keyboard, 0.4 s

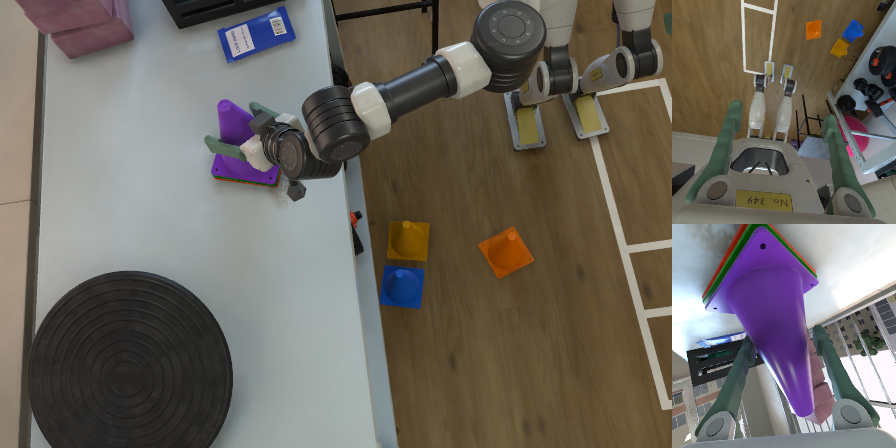R -325 1040 551, -65 56 52, -70 -18 -69, 89. L 475 962 656, -5 96 27, -99 -1 -15, 124. Camera 2087, -13 94 32, 99 14 0

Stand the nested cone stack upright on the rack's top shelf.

R> f19 s18 i12 l1 x1
